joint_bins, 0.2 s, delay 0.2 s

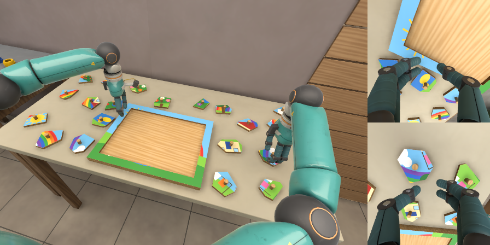R joints 97 84 -43 58 -96 105 -12, 577 -545 826, -1 0 -100, -99 -16 1, 30, tips 0 -25 145, 12 23 147, -12 23 147. L joints 132 34 -81 50 -80 94 -113, 657 42 827, 0 0 -100, -92 -38 0, 30, tips 0 25 145, 12 -23 146, -12 -23 146. Torso joints 275. Base. Camera 149 -294 1325, 70 10 -70, 20 -98 6

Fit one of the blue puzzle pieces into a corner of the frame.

128 128 128 128 128 128 128 61 128 128 128 128 128 128 128 128 128 128 128 128 128 128 128 128 61 128 128 128 128 128 128 128 128 128 128 130 124 129
